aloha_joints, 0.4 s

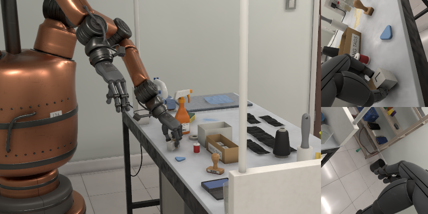R joints -46 63 -22 92 -70 18 98, 539 100 302, 0 0 -100, 100 0 0, 81, tips 13 -10 103, 18 89 104, 3 90 105, -11 90 102. L joints 121 90 51 110 2 -33 -119, 212 487 22, -5 16 -99, -94 -33 0, 4, tips 13 -27 103, 13 -51 104, 5 -37 59, -8 -34 53. Torso joints 198. Camera 1776 -521 656, -82 50 -26, 53 85 -3
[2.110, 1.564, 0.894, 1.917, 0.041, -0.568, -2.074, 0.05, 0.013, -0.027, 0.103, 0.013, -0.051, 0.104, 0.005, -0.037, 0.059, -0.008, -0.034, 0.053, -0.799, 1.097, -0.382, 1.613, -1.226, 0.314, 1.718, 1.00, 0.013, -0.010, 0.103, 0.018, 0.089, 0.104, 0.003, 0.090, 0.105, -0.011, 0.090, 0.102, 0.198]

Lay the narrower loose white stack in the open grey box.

[2.114, 1.449, 0.986, 2.031, 0.189, -0.707, -2.005, 0.00, 0.013, -0.035, 0.101, 0.015, -0.044, 0.102, 0.005, -0.037, 0.056, -0.008, -0.034, 0.050, -0.798, 1.097, -0.381, 1.611, -1.226, 0.315, 1.717, 1.00, 0.013, -0.010, 0.103, 0.018, 0.089, 0.104, 0.003, 0.090, 0.105, -0.011, 0.090, 0.102, 0.198]
